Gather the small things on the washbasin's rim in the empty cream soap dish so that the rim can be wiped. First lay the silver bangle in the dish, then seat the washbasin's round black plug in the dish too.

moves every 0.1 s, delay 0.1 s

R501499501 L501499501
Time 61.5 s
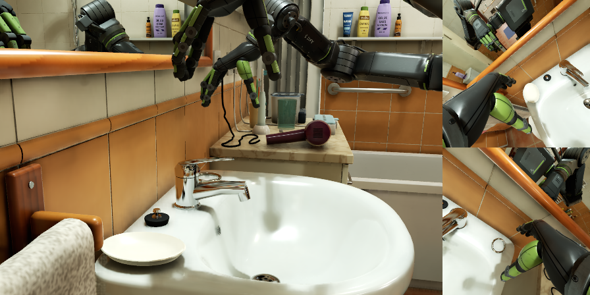C512 R507523483500600500402500520096t515488623i521606624m504606625r487607622l472604602e582501531 L504503388500600500598500479096t515512623i521394624m504394625r487393622l472396602e560494325

Lm500502500
Li498500500m500519499r500511501l500502501
Li496500500m500544485r500542494l502524507
Li495500500m502556462r502564467l506554496
Lm502542456r503552448l507562468
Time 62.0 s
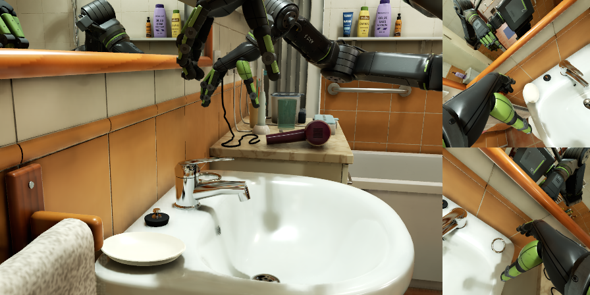C512 R507523484500600500402500520096t515488623i521606624m504606625r487607622l472604602e582501531 L504503388500600500598500479081t515512623i517394624m504438610r488436614l474422609e560494325

Li498500500m502519468r502524453l504539454
Ll502512463
Lm500501494l500499483
Lt500499500i500501500m500500495r500500497
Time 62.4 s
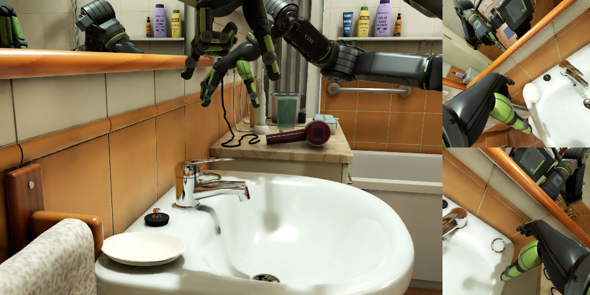C512 R507523484500600500402500520096t515488623i521606624m504606625r487607622l472604602e582501531 L504503388500600500598500479071t515512623i516395624m506457579r490460568l478461563e560494325

R503497502 L502500503t500488501i500511501
R506495505 L502503508t500486501i500512501l501500499
R511490512 L501508518t500486499i499515495
R516484520 L500513529500501500500t500489493i500514488
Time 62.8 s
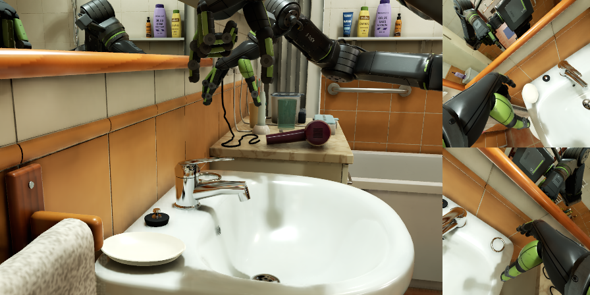C512 R508522485500600500402500520096t515488623i521606624m504606625r487607622l472604602e582501532 L504504390500600500598500479054t515500624i516406625m506457574r490460566l479461560e559494325

R521479528 L500518539t500487485i500514483
R526476533 L501521546500501501500t500489485i501511488
R527474534 L501523549500502501500t501489489i501510494
R526475533 L500524550t501490495i501510499e482503533
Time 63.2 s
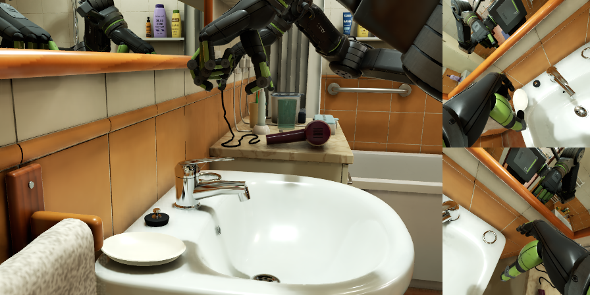C512 R517513497500600500402500520096t515488623i521606624m504606625r487607622l472604602e590498539 L504513407500600500597500478029t516485610i516424608m506457574r490460566l479461560e553496334

R522478528 L500524548500501500500t501492498i501506500
R518482522 L500524548t501497499i501505500
R513487515 L500524548500501500500
R509491509 L500524548500502500500
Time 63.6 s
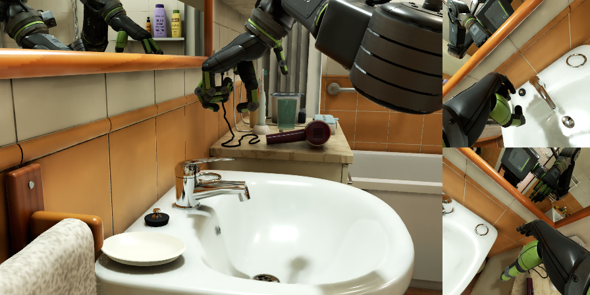C512 R527504509500600499402500520096t515488623i521606624m504606625r487607622l472604602e600495547 L504525431500600499597500476017t517477606i518433608m506457574r490460566l479461560e545500353

R505495504 L500524548t500497500
L500524547
L500523547501501501500t500496500e495509542
Re500501500 L500524547501502501500t500500499i500502499e497508542
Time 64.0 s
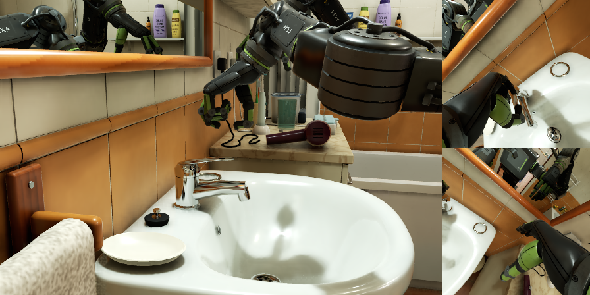C512 R528503510500600500402500520096t515488623i521606624m504606625r487607622l472604602e601495547 L504535450500600499597499474014t517474606i518434608m506457574r490460566l479461560e542503367

R501499499 L500524547t500498499i500505498m500500498r500499498l500500498e500509543
L500525546500501500500t500500499i500502499m500499500r500499500l500500499e503510545
L499525545t500496499i500503499m500500499r500500499l500500498
L498530542500501500500t500499501i499497501m500500502r500500501l500500501
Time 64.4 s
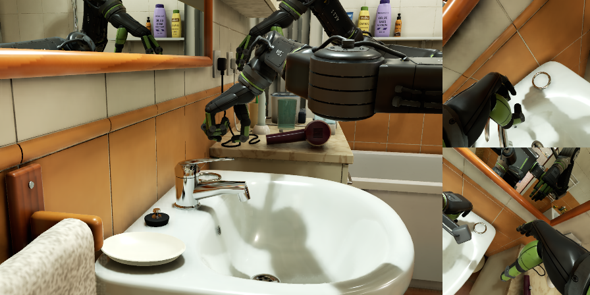C512 R528503510500600500402500520096t515488623i521606624m504606625r487607622l472604602e601495547 L504547473500600499596499472011t517472605i518436607m506456573r490459565l479461559e543508391

L497532534e510508535
L495532525501501501500r500500501e509507527
L494528514i500499500e507511518
L494525506e505512513
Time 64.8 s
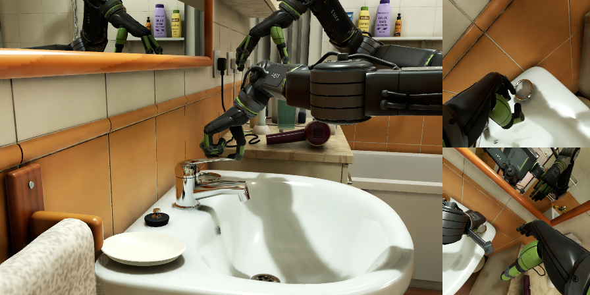C512 R528503510500600500402500520096t515488623i521606624m504606625r487607622l472604602e601495547 L502561486500600499596500471011t517472606i517434608m506457575r490460566l478461560e547512403

L495518501
L498511499
L500505499
hold
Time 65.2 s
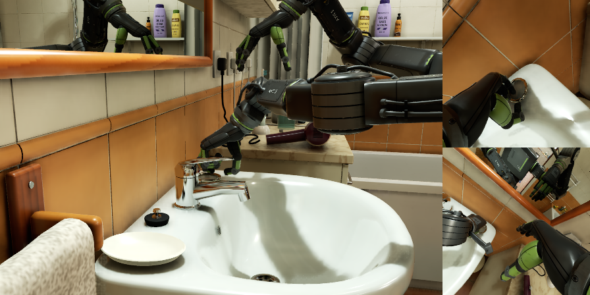C512 R528503510500600500402500520096t515488623i521606624m504606625r487607622l472604602e601495547 L501567486500600500596500471011t517472607i517434608m506457575r490460566l478461560e548515405

hold
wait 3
R501498498 L501498497
hold
hold
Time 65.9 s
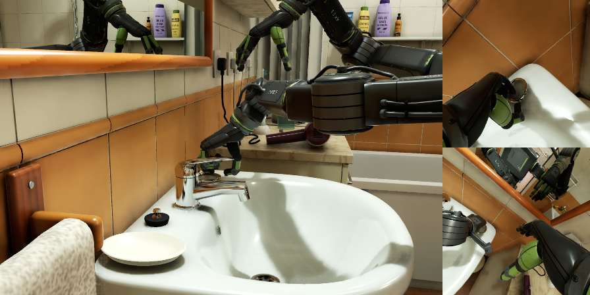C512 R528503510500600500402500520096t515488623i521606624m504606625r487607622l472604602e601495547 L501567486500600500596500471011t517472607i517434608m506457575r490460566l478461560e548515404

R501498498 L501498499
hold
hold
L500501499
L499503499
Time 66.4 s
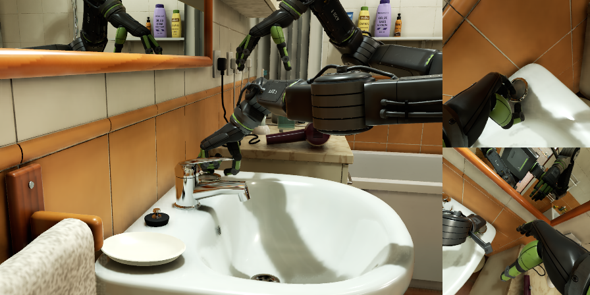C512 R528503510500600500402500520096t515488623i521606624m504606625r487607622l472604602e601495547 L501567486500600500596500471011t517472607i517434608m506457575r490460566l478461560e548515404

L499504499
L499504499
L499505499
L500505499
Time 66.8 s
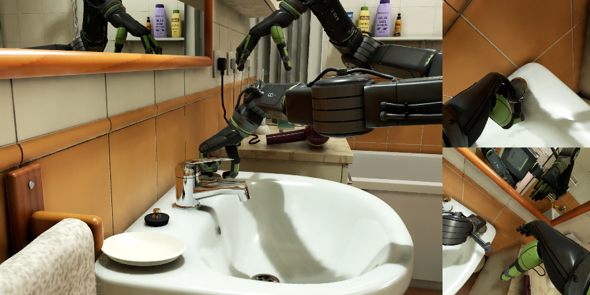C512 R528503510500600500402500520096t515488623i521606624m504606625r487607622l472604602e601495547 L500569486500600500596500471011t517472607i517434608m506457575r490460566l478461560e548516405

L501504499
L501504498
L501505498
L501498499i500500501
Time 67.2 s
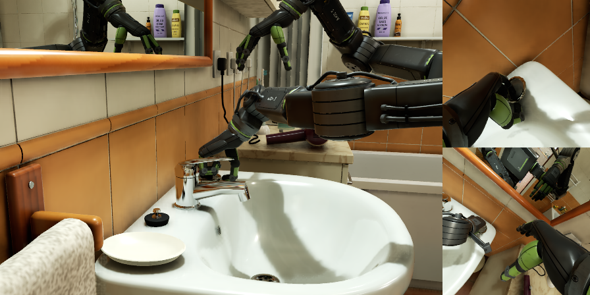C512 R528502510500600500402500520096t515488623i521606624m504606625r487607622l472604602e601495547 L500571486499600500596501471011t517472606i518434607m506457575r490460566l478461560e549517405

hold
L500499499
hold
hold
hold
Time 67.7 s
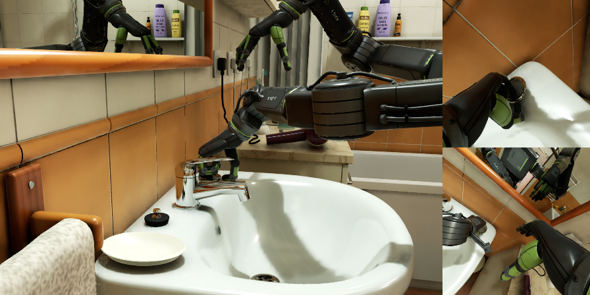C512 R528503510500600500402500520096t515488623i521606624m504606625r487607622l472604602e601495547 L500571486500600500596500471011t517472606i518434608m506457575r490460566l478461560e549517405

hold
Lt500495500i500505500
L501500498
hold
Li500504501
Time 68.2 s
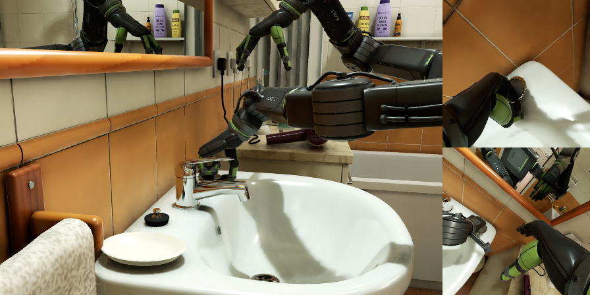C512 R528503510500600500402500520096t515488623i521606624m504606625r487607622l472604602e601495547 L500571486500600500596500471005t517468606i518438607m506457575r490460566l478461560e549517405

Li500504501
Lt500499500i500505500
L501500499t501497500i501505500
Li501505500
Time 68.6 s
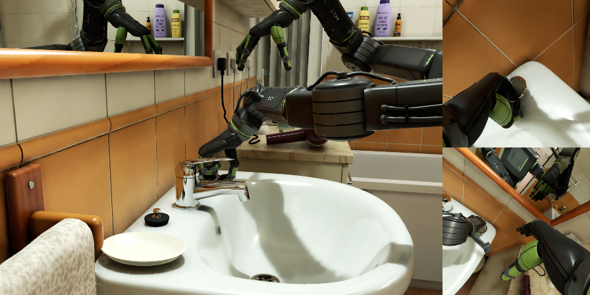C512 R528503510500600500402500520096t515488623i521606624m504606625r487607622l472604602e601495547 L499571486500600500596500471002t517466607i518442608m506457575r490460566l478461560e549517405

Lt500497500i500505501
Lt500502499i499500500
Lt500497497i500503497m500500498r500500499l501500499
Lt501492495i502507495m500500497r500500497l501500497
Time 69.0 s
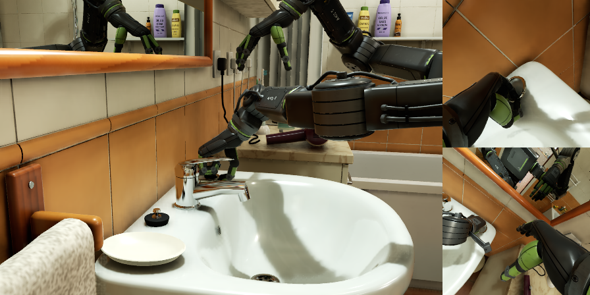C512 R528503510500600500402500520096t515488623i521606624m504606625r487607622l472604602e601495547 L499571486500600500596500471000t517466606i519445608m506457574r490460566l478461560e549517405

Lt501489494i502510494m500500497
Lt501491496m500500497r500500497l501500497
Lt501491496i501510494m500500497r500500497l501500497
Lm500500497
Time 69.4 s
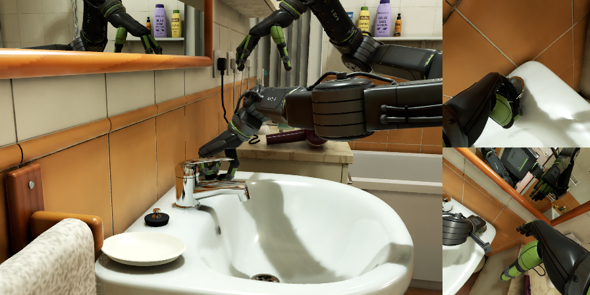C512 R528503510500600500402500520096t515488623i521606624m504606625r487607622l472604602e601495547 L500571486500600500596500471000t518463605i520446607m506457571r490460563l479461556e549517405

Lm500500497r500500497l500500498
Lm500500497r500499497l500500498
hold
L501497499i499510494m500500497r500499497l500499498
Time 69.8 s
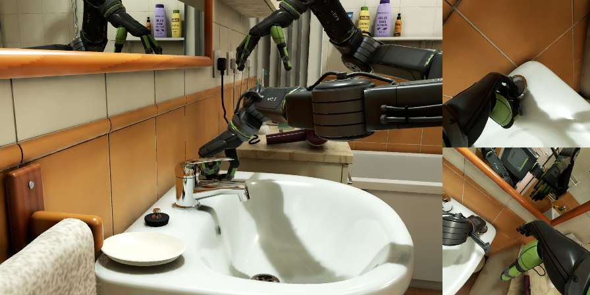C512 R528503510500600500402500520096t515488623i521606624m504606625r487607622l472604602e601495547 L500571486500600500596500471000t518463605i522446607m506457567r490459559l479461553e549517405

L502494499
L503487498
L504480497t502491496m500499498r499499499l500499499
L504472494
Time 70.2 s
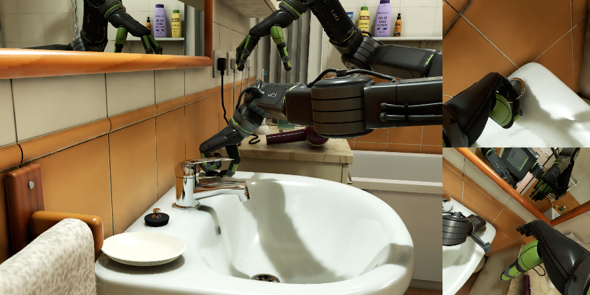C512 R528503510500600500402500520096t515488623i521606624m504606625r487607622l472604602e601495547 L500566485500600500596500471000t517463605i519446607m506456564r490459557l479460552e548515404

L504465489
L501461480
L498460472500499499500e491479476
L496460467e493479471
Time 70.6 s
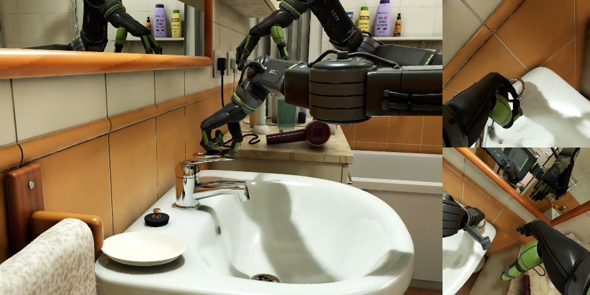C512 R528503510500600499402500520096t515488623i521606624m504606625r487607622l472604602e601495547 L501553480500600500596500471000t518463605i519446608m506456563r490458556l478459551e546510398

L496460465500499500500e494480471
L495463462500499500500e496482468
L494467459500499500500
L494477455
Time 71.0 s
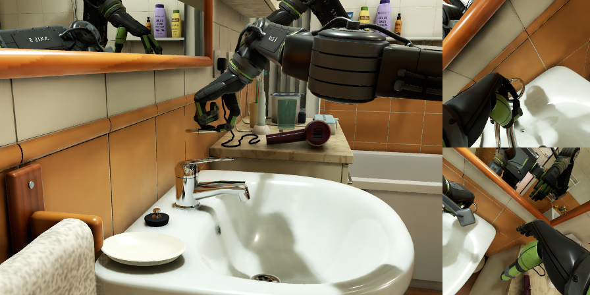C512 R528503510500600500402500520096t515488623i521606624m504606625r487607622l472604602e601495547 L498537464500600500596500473000t518463605i519446608m506456563r490458556l478459551e543501385

L492484451500498500500
L491494448
L491498447e504501458
L491499448500499500500
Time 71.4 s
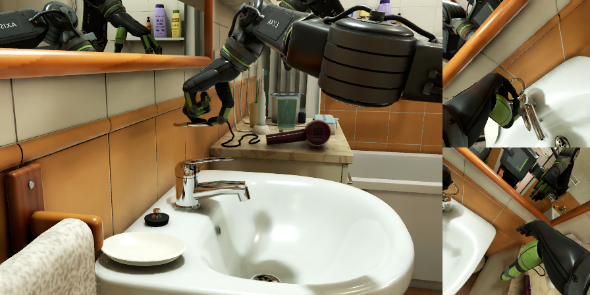C512 R528503510500600500402500520096t515488623i521606624m504606625r487607622l472604602e601495547 L494532443500600500597500475000t518463605i519446608m506456563r490458556l478459551e542500367

L491499448500498500500
L492504449
L492508450
L491514451499499500500
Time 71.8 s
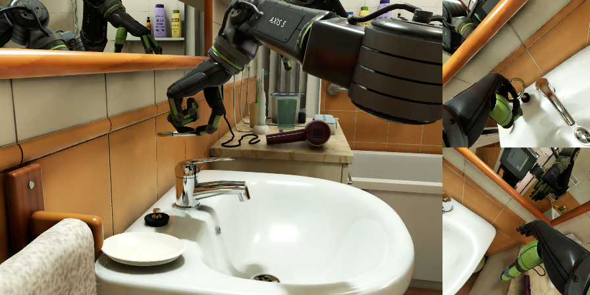C512 R528503510500600500402500520096t515488623i521606624m504606625r487607622l472604602e601495547 L489533421500600500597500476000t518463605i519446608m506456563r490458556l478459551e546501349

L491520453499498500500e515509468
L492525455
L492525456500499500500
L492526457500499500500
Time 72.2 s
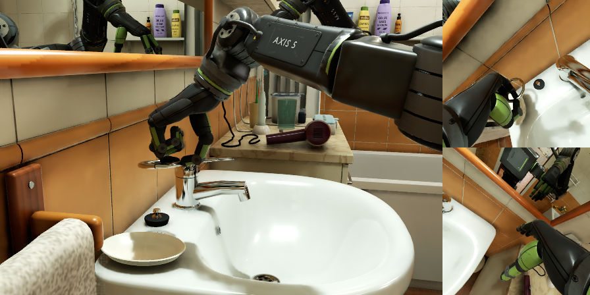C512 R528502510500600500402500520096t515488623i521606624m504606625r487607622l472604602e601495547 L485543401500600500598500478000t518463605i519446608m506456563r490458556l478459551e552506335

L493524460
L495524468
L497523478
L498519489
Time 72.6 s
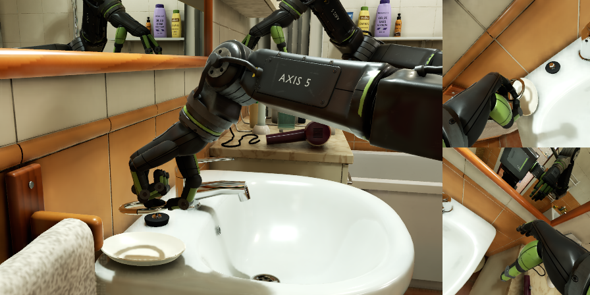C512 R528502509500600500402500520096t515488623i521606624m504606625r487607622l472604602e601495547 L481555385500600500598500479000t518463605i519446608m506456563r490458556l478459551e559512325

L499513496
L501507500
hold
L501499500
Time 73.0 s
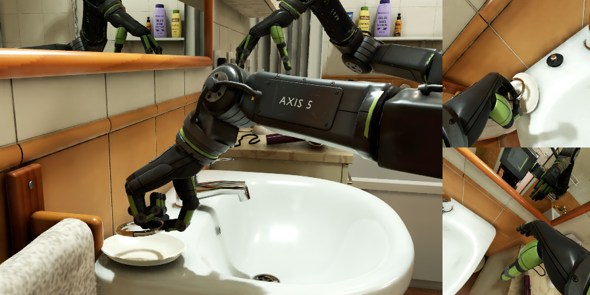C512 R528503510500600500402500520096t515488623i521606624m504606625r487607622l472604602e601495547 L481559384500600500598500479000t518463605i519446608m506456563r490458556l478459551e560514324

hold
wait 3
L501499502
hold
hold
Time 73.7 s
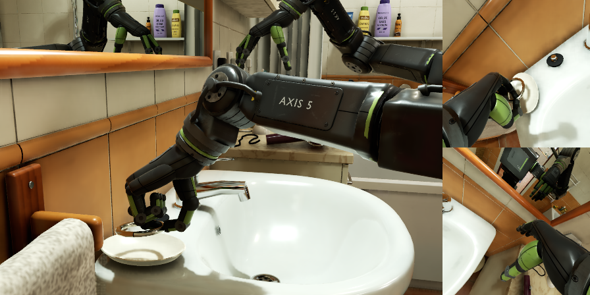C512 R528503509500600500402500520096t515488623i521606624m504606625r487607622l472604602e601495547 L481559385500600500598500479000t518463605i519446608m506456563r490458556l478459551e559514324

Lt502492497i503511492m500499500r500499499l500499500
hold
hold
L502500501
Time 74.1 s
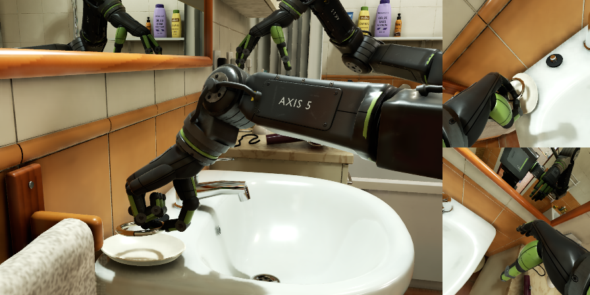C512 R528503509500600500402500520096t515488623i521606624m504606625r487607622l472604602e601495547 L481559385500600500598500479000t518463605i519447607m506455563r490457556l478458551e559514324

L502503502
L501508504
L501511505e498503503
L501511504e499503502
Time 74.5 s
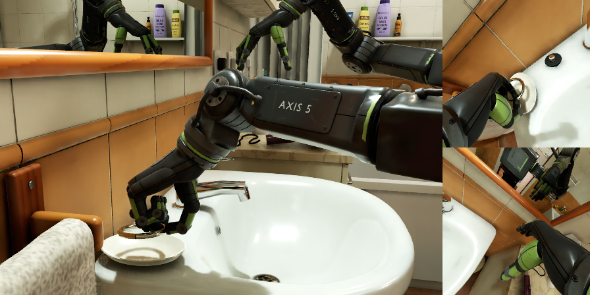C512 R528502509500600500402500520096t515488623i521606624m504606625r487607622l472604602e601495547 L481561385500600500598500479000t518463605i519447607m506455563r490457556l478458551e559515325

L501509502501499501500e499501501
L501507501e499501501
L501503500e499501501
L501501500e500503501
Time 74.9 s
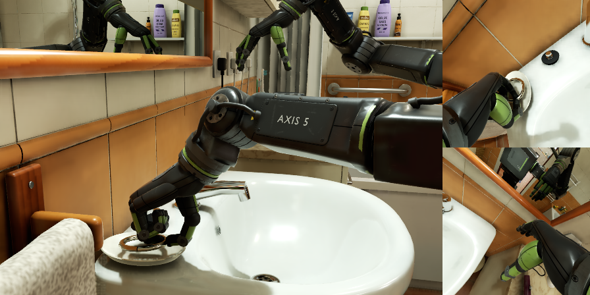C512 R528503510500600500402500520096t515488623i521606624m504606625r487607622l472604602e601495547 L481566387500600501598500480000t518463605i519447607m506455563r490457556l478458551e559516325

hold
hold
hold
hold
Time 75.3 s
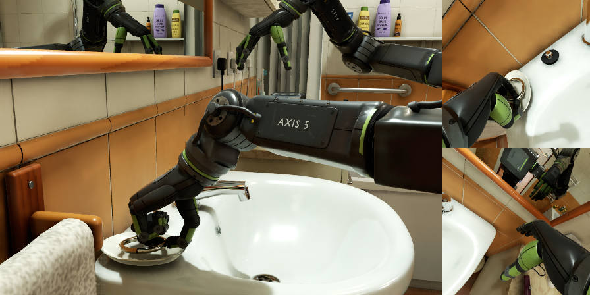C512 R528502509500600500402500520096t515488623i521606624m504606625r487607622l472604602e601495547 L481567387500600501598501480000t518463605i519447607m506455563r490457556l478458551e559516325

hold
L501498500t500496498i501506496
Lt500499500i500501500
L501497500t500502500i500498500
L501496500t500504501i499496499
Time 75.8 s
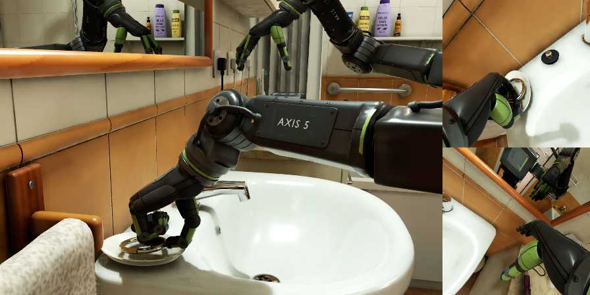C512 R528503509500600500402500520096t515488623i521606624m504606625r487607622l472604602e601495547 L481567387500600501598500480000t518464605i519446608m506455563r490457556l478458551e559516325

Lt500510501i499488499m500500502r500501502l500501501
L501497500m500502506r501503503l501502505
L501495500t500505500m500502507r500502506l500501503
L501493500m500501508r500501504l501501506
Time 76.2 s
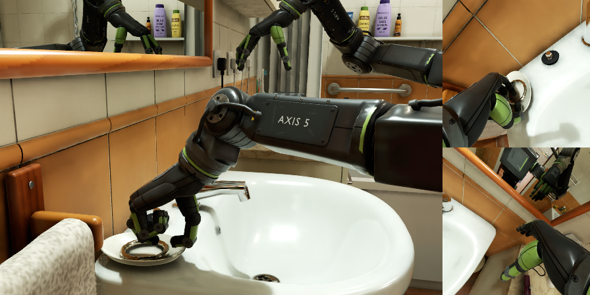C512 R528503509500600500402500520096t515488623i521606624m504606625r487607622l472604602e601495547 L481566387500600501598500480011t518472606i518436607m506455565r490459557l478459552e559516325

L501489500r500500503l501501504
L500484500m500500504r500500502
L500480500t499500500r500500502l500500502
L501479500r500500502
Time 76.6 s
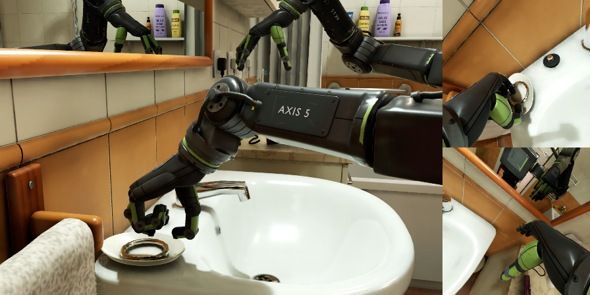C512 R528503509500600500402500520096t515488623i521606624m504606625r487607622l472604602e601495547 L481561387500600501598501480012t518473606i518434607m506457573r490460562l479461558e559514325

L501482500r500500502l500500501
L501488500r500500502
L501494500r500500502
hold
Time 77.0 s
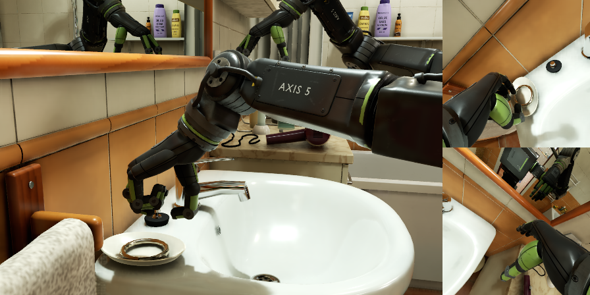C512 R528503509500600500402500520096t515488623i521606624m504606625r487607622l472604602e601495547 L481554387500600501598500480012t517473606i518433607m506457574r490460565l478461559e559512325

hold
Li500500501
Lt501502504i499496506m500500504
Lt501513514i500484516m499498521
Lt500525518i502470517m499478542
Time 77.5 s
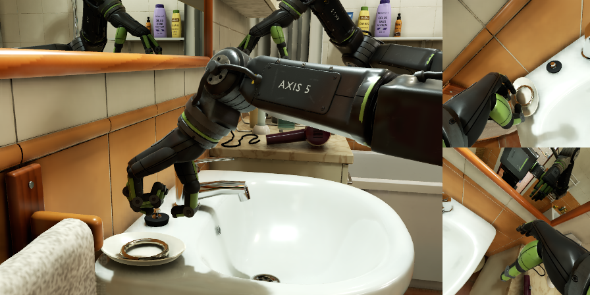C512 R528503509500600500402500520096t515488623i521606624m504606625r487607622l472604602e601495547 L481554387500600501598500480018t518476611i517428615m506457581r490460566l478461559e559512325

Lt499533513i505469510m500445545
Lt500526504i506479501m501446529
Lt498514499i505491498m501459509
Lt498507498m501481500
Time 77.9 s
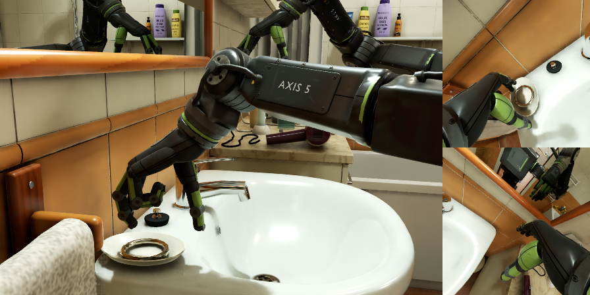C512 R528503509500600500402500520096t515488623i521606624m504606625r487607622l472604602e601495547 L481554387500600501598500480091t518508624i522396625m506406626r490460566l478461559e559512325

Li501497499
hold
hold
L501498504500500501500t499496501i500502500m500502500
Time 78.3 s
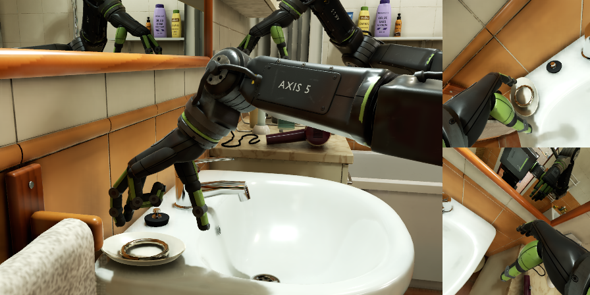C512 R528503509500600500402500520096t515488623i521606624m504606625r487607622l472604602e601495547 L481554387500600501598500480096t515512623i524395625m507394625r490460566l478461559e559512325

L500498509500500502500t500483502i500512501m500512500
L500498512500500504500i500512501
L500499513501500505500t500487500i500508499m500512500
L500499513501500504500t500490500i500508499m500512500
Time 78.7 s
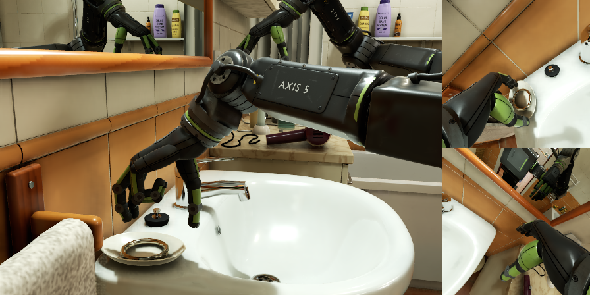C512 R528503510500600500402500520096t515488623i521606624m504606625r487607622l472604602e601495547 L480554391495600501598505480074t515496625i523408626m506406625r490460566l478461559e557513327

L499498513501501504500t500488500i500510500m500512500
L499498513501500505500t500487500i500512500m500512500e496499505
L500499513501500505500i500511500m500512500
L500499513501500504500t500498500i500504500m500505500
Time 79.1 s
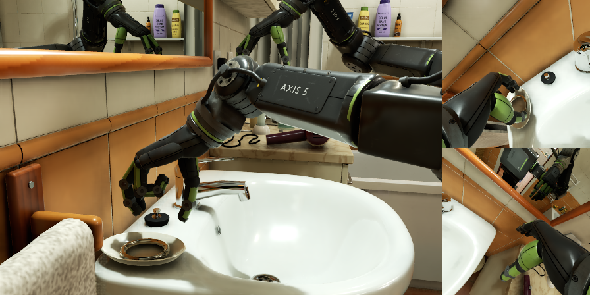C512 R528503510500600500402500520096t515488623i521606624m504606625r487607622l472604602e601495547 L480554396489599502597511480050t515484625i523419626m506419625r490460566l478461559e556513328

L499498513501500504500t500498500i500505500m500505500
L499498513501500505500i500502500
L499498513501500505500t500491498i500506499m500505499r500500498l501500498
L499499513501500504500t500497499i500503499m500502499r499500500l501500500
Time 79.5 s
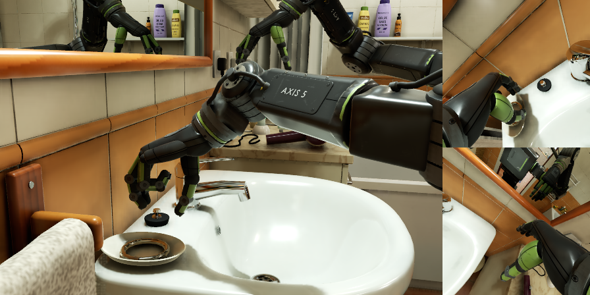C512 R528503510500600500402500520096t515488623i521606624m504606625r487607622l472604602e601495547 L479554402483598504596518480041t515481625i523425626m506425625r490460566l478461559e555514330

L500499513501500504500t500501500i500501500m499500500r500500501
L500499513500500505500m500499501r500500501l500500501
L499498513500500505500
L499498512501500504500
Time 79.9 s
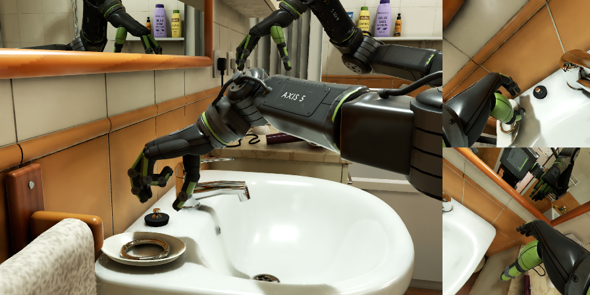C512 R528503510500600500402500520096t515488623i521606624m504606625r487607622l472604602e601495547 L478553408476597505595524480038t515480624i523426625m506426625r490460566l479461559e553516333

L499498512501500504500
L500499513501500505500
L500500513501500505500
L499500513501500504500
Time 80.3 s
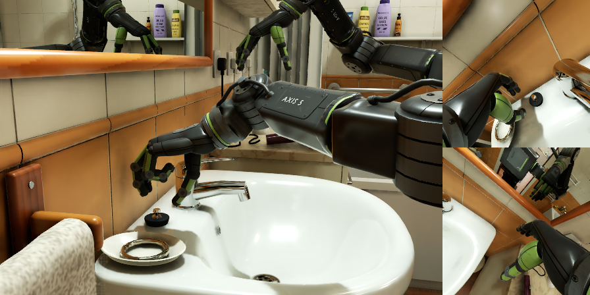C512 R528503510500600500402500520096t515488623i521606624m504606625r487607622l472604602e601495547 L477553414470595506593531480039t515480624i523426625m506426626r490460566l479461559e552517336

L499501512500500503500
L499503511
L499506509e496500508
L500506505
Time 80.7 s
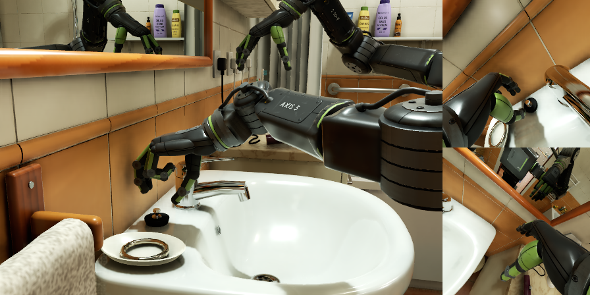C512 R528503510500600500402500520096t515488623i521606624m504606625r487607622l472604602e601495547 L476555419467594506592534480039t515480624i523426625m506426626r490460566l479461559e550519340

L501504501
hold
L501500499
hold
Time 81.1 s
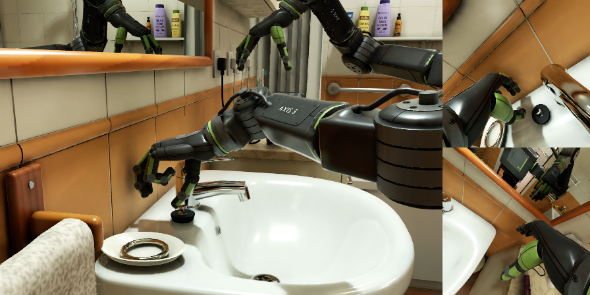C512 R528503510500600500402500520096t515488623i521606624m504606625r487607622l472604602e601495547 L476556420467594506592534480039t515480624i523426625m506426626r490460566l479461559e550519342

hold
L502499501500501499500t500495500i500505500m500506500
L504499502500502498500
L507498503500502497500t500495500i500505500
L511499505499503495500i500501500m500502499
